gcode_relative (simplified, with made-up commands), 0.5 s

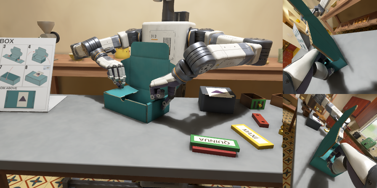R 521 -12 75, 7 30 -95, 18 93 31, 0, tips 16 45 118, 16 60 125, 7 44 71, -10 41 63, -22 39 57. L 565 196 41, -1 -14 -99, 15 98 -14, 0, tips 16 -37 123, 17 -55 124, 6 -45 61, -10 -43 56, -22 -42 51. Base. Camera 1151 444 287, -83 -46 -31, -49 87 1

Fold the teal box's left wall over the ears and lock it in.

T1 G91 G1 X-0.6 Y-4.2 Z25.6 A-4.3 B0.5 C0.0 S22.3
T1 M100 (thumb) 0.5 -14.7 1.0
T1 M100 (index) -0.6 9.2 0.7
T1 M100 (middle) -0.6 -0.1 3.8
T1 M100 (ring) 0.1 -1.1 3.0
T1 M100 (little) -0.1 -0.1 1.5
T2 G91 G1 X0.0 Y0.0 Z0.0 A-0.2 B0.1 C0.2 S0.0
M100 (base) -0.1 0.1 0.0
